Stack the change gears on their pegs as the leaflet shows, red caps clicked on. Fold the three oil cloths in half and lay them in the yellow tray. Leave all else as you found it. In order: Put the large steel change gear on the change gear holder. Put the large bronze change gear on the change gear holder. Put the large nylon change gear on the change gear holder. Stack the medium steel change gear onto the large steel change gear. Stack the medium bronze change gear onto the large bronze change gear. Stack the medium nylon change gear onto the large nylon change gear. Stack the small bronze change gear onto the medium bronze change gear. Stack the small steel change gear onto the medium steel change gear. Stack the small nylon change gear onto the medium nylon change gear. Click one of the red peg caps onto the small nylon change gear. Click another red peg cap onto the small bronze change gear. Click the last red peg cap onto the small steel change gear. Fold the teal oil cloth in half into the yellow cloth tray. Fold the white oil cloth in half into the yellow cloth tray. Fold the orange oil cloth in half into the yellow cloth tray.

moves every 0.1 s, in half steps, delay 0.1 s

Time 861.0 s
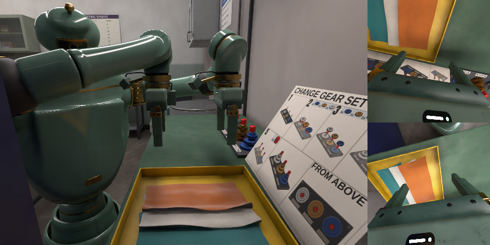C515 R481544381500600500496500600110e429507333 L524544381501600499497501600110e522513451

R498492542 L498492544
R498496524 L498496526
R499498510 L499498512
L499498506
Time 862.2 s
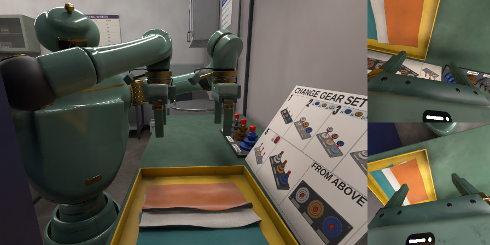C515 R481543388500600500496500600110e431506337 L524543388500600500497500600110e522511458

done
